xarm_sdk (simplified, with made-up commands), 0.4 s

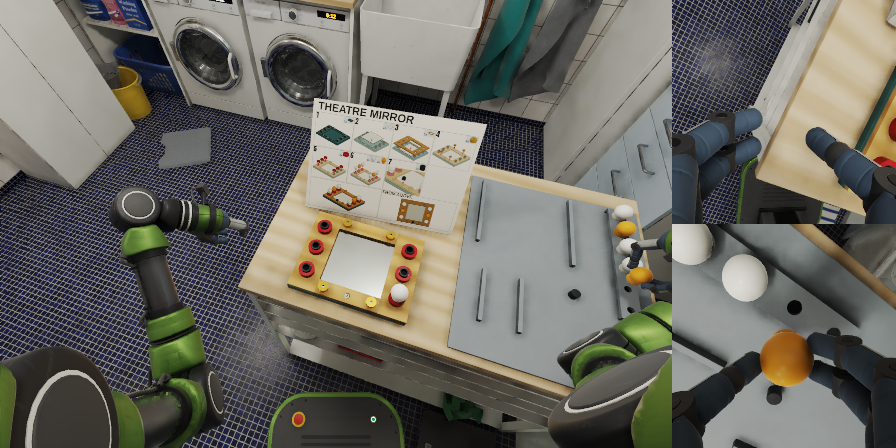R 410 -690 106, 0 0 -100, -93 -36 0, 30, tips 0 -23 145, 12 25 146, -12 24 146. L 509 248 112, 28 -19 -94, 5 -98 21, 32, tips 0 25 146, 12 -24 147, -12 -24 146. Base. Head 0 57. Camera 103 -2 792, 54 0 -84, 0 -100 0
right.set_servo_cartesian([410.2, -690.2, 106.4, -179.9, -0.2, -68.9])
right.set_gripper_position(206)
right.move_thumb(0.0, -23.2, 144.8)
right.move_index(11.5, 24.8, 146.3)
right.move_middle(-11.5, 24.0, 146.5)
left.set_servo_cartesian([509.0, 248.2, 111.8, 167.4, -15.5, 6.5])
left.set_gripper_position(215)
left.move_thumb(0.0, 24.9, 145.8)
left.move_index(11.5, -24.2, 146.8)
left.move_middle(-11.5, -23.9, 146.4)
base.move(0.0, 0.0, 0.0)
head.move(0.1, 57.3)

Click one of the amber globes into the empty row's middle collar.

right.set_servo_cartesian([426.2, -576.4, 116.5, -179.8, 0.1, -63.5])
right.set_gripper_position(102)
right.move_thumb(0.0, -9.2, 140.8)
right.move_index(11.5, 13.8, 143.3)
right.move_middle(-11.5, 12.0, 143.5)
left.set_servo_cartesian([509.2, 248.4, 111.6, 167.3, -15.5, 6.5])
left.set_gripper_position(214)
left.move_thumb(0.0, 24.8, 145.9)
left.move_index(11.5, -24.3, 146.7)
left.move_middle(-11.5, -24.3, 146.5)
